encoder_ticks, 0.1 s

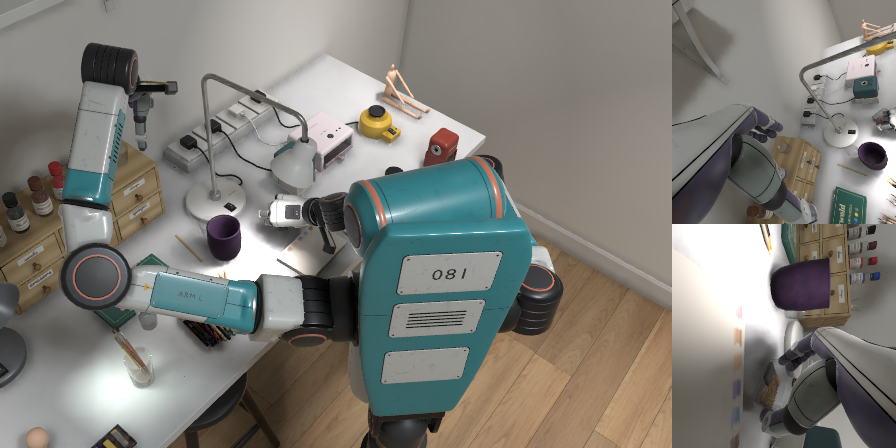R joints 91 7 -107 95 -158 39 -155, 547 211 30, 66 6 -74, 1 100 9, 59, tips 15 9 122, 23 84 123, 7 84 122, -8 31 76, -18 31 68. L joints 24 109 23 94 108 -89 11, 414 471 451, 0 0 -100, -100 0 0, 93, tips 15 10 122, 21 -103 119, 4 -105 123, -13 -106 119, -28 -101 98. Torso joints 278. Camera -599 271 1277, 66 -11 -74, -11 -99 6
3085,2127,829,3133,246,2497,287,59,15,9,122,23,84,123,7,84,122,-8,31,76,-18,31,68,2319,3291,2307,3113,3275,1035,2171,93,15,10,122,21,-103,119,4,-105,123,-13,-106,119,-28,-101,98,278

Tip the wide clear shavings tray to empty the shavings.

3108,2159,845,3163,274,2443,282,44,15,27,120,23,75,123,6,71,121,-8,30,72,-16,31,64,2318,3292,2307,3114,3275,1036,2172,93,15,10,122,21,-103,119,4,-105,123,-13,-106,119,-28,-101,98,278
